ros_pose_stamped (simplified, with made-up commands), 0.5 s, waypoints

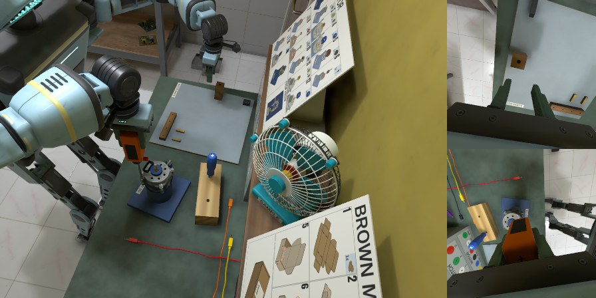R 424 -132 307, 1 0 -100, -97 -24 -1, 42. L 465 378 132, 0 0 -100, 9 -100 0, 40. Base. Camera 728 -528 943, -11 58 -81, 95 30 9
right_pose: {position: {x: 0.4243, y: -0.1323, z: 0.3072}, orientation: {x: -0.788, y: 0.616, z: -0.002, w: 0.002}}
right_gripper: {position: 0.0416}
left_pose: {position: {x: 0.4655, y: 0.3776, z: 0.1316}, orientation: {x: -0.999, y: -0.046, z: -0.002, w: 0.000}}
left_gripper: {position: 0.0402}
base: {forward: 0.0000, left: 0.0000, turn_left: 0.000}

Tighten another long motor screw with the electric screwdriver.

right_pose: {position: {x: 0.4254, y: -0.1343, z: 0.3002}, orientation: {x: -0.788, y: 0.616, z: -0.002, w: 0.001}}
right_gripper: {position: 0.0291}
left_pose: {position: {x: 0.4663, y: 0.3775, z: 0.1318}, orientation: {x: -0.999, y: -0.046, z: -0.002, w: 0.001}}
